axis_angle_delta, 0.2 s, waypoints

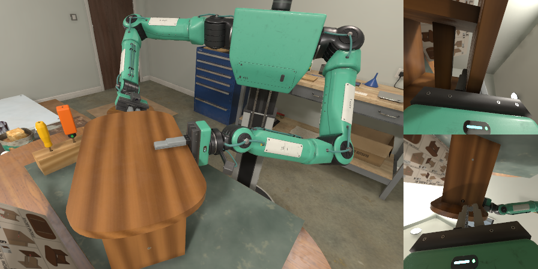R 537 -360 417, 70 69 -17, -69 59 -41, 13. L 710 -154 471, 68 -74 0, 0 0 100, 18. Base. Camera 1054 76 772, -80 -29 -53, -38 92 6

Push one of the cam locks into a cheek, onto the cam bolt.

right position: 1.8 0.2 1.4; rotation: 0.91 0.37 -0.19 16.2; gripper: 0.9
left position: -0.1 0.0 -0.6; rotation: -0.85 -0.51 -0.16 1.9; gripper: 0.0
base: 0.0 0.0 0.0
